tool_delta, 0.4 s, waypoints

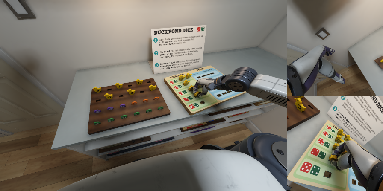R 321 439 366, 0 100 -1, -28 1 96, 8, tips 15 34 124, 24 56 126, 6 58 125, -10 43 56, -22 42 51. L -508 68 367, 0 100 0, 25 0 -97, 96, tips 15 12 123, 21 -106 124, 4 -106 125, -13 -107 122, -28 -104 102. Base. Head -15 51. Camera 1286, 0 78 63, 100 0 0

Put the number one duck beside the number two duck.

R500500498500500500504t500497500i500503500m500503500r500500500l501499501 L500500500 B500500500
